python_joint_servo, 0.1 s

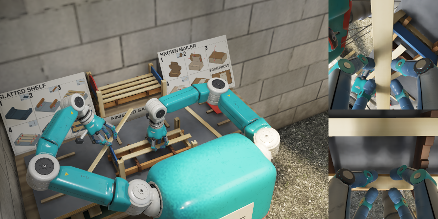R joints 102 20 -70 94 99 -93 -127, 363 50 122, 0 0 -100, -73 -68 0, 26, tips 0 -19 122, 21 0 123, 0 20 123, -19 0 123. L joints 113 86 -88 105 -33 89 121, 362 258 258, -28 -46 -84, 14 85 -51, 32, tips 0 22 122, 23 0 123, 0 -23 124, -23 0 123. Torso joints 349. Base. Camera -638 501 1293, 68 -33 -66, -45 -89 -2
right.servo_j([1.788, 0.346, -1.216, 1.643, 1.726, -1.616, -2.219])
right.gripper.move(0.026)
right.move_thumb(0.000, -0.019, 0.122)
right.move_index(0.021, 0.000, 0.123)
right.move_middle(0.000, 0.020, 0.123)
right.move_ring(-0.019, 0.000, 0.123)
left.servo_j([1.967, 1.504, -1.540, 1.836, -0.573, 1.559, 2.109])
left.gripper.move(0.032)
left.move_thumb(0.000, 0.022, 0.122)
left.move_index(0.023, 0.000, 0.123)
left.move_middle(0.000, -0.023, 0.124)
left.move_ring(-0.023, 0.000, 0.123)
torso.move(0.349)
base.move(0.000, 0.000, 0.000)

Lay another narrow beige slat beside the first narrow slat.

right.servo_j([1.776, 0.339, -1.224, 1.642, 1.715, -1.608, -2.220])
right.gripper.move(0.011)
right.move_thumb(0.000, -0.008, 0.117)
right.move_index(0.002, 0.000, 0.114)
right.move_middle(0.000, 0.001, 0.113)
right.move_ring(-0.001, 0.000, 0.114)
left.gripper.move(0.017)
left.move_thumb(0.000, 0.021, 0.121)
left.move_index(0.021, 0.000, 0.121)
left.move_middle(0.000, -0.020, 0.122)
left.move_ring(-0.021, 0.000, 0.122)
